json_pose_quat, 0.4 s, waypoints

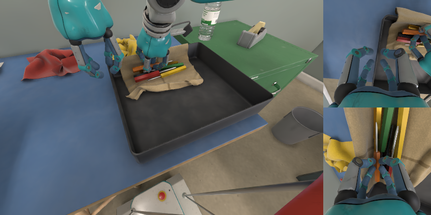R 470 -154 35, 40 0 -92, -64 72 -28, 14, tips 0 -13 122, 14 0 123, 0 14 122, -14 0 122. L 415 -22 97, 10 -1 -99, 77 -63 9, 26, tips 0 20 123, 20 0 123, 0 -20 123, -20 0 124. Base. Head -26 52. Camera 145 -33 253, 56 -27 -78, -44 -90 0
{"right": {"position": [0.470, -0.154, 0.035], "rotation": [0.188, -0.366, 0.908, -0.076], "gripper": 0.014, "thumb": [0.000, -0.013, 0.122], "index": [0.014, 0.000, 0.123], "middle": [0.000, 0.014, 0.122], "ring": [-0.014, 0.000, 0.122]}, "left": {"position": [0.415, -0.022, 0.097], "rotation": [0.026, 0.903, 0.427, 0.045], "gripper": 0.026, "thumb": [0.000, 0.020, 0.123], "index": [0.020, 0.000, 0.123], "middle": [0.000, -0.020, 0.123], "ring": [-0.020, 0.000, 0.124]}, "base": [0.000, 0.000, 0.000], "head": [-0.450, 0.901]}

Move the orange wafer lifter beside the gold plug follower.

{"right": {"position": [0.469, -0.154, 0.036], "gripper": 0.027, "thumb": [0.000, -0.019, 0.123], "index": [0.020, 0.000, 0.124], "middle": [0.000, 0.020, 0.123], "ring": [-0.021, 0.000, 0.123]}, "left": {"position": [0.415, -0.023, 0.098], "rotation": [0.032, 0.902, 0.427, 0.050], "index": [0.020, 0.000, 0.124]}, "head": [-0.446, 0.901]}
